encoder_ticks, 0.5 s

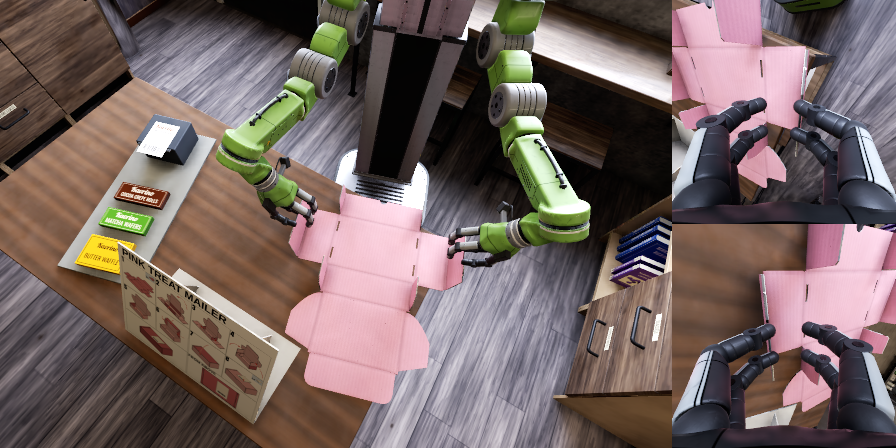R joints 14 3 59 41 80 -139 -43, 547 -207 91, 1 44 -90, 1 90 44, 28, tips 19 -16 143, 18 28 147, -18 28 146, -18 -14 144. L joints 14 3 65 32 76 -134 -49, 551 203 92, -1 -44 -90, 1 90 -44, 29, tips 19 17 143, 18 -27 147, -18 -27 147, -18 15 144. Torso joints 689. Base. Camera 944 -49 880, -45 -7 -89, -22 98 3
2212,2086,2717,2520,2953,471,1555,28,19,-16,143,18,28,147,-18,28,146,-18,-14,144,2205,2087,2789,2409,2910,526,1491,29,19,17,143,18,-27,147,-18,-27,147,-18,15,144,689,0,0,2048

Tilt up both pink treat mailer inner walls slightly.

2281,2131,2669,2491,2960,467,1481,46,18,-31,147,18,30,147,-18,30,146,-18,-30,146,2273,2139,2729,2384,2913,523,1419,45,18,31,147,18,-30,147,-18,-30,147,-18,30,147,689,0,0,2048
